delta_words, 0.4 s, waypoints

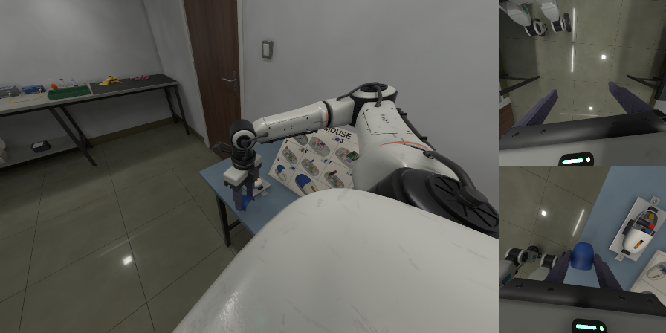R -18 464 371, 0 100 0, 56 0 83, 55. L -550 125 -63, 0 100 0, -61 0 -79, 128. Base. Head -52 40. Camera 545, 0 64 77, 100 0 0

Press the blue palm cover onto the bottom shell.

R right 7 down 3 away 134 cw 11 close 3 L right 0 B500500500
